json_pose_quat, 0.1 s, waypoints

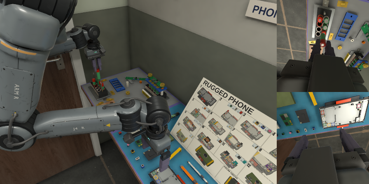R 240 -330 925, 0 0 -100, 0 -100 0, 94. L 271 276 970, 0 0 -100, 100 0 0, 17. Base. Camera 0 -640 1497, 40 69 -60, 86 -51 -2
{"right": {"position": [0.240, -0.330, 0.925], "rotation": [0.001, -1.000, 0.000, 0.000], "gripper": 0.094}, "left": {"position": [0.271, 0.276, 0.970], "rotation": [0.003, 0.708, 0.706, -0.001], "gripper": 0.017}, "base": [0.000, 0.000, 0.000]}

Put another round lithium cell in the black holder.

{"right": {"position": [0.240, -0.330, 0.926], "rotation": [0.000, -1.000, 0.000, 0.000]}, "left": {"position": [0.259, 0.295, 0.950], "rotation": [-0.001, 0.707, 0.707, 0.000], "gripper": 0.013}}
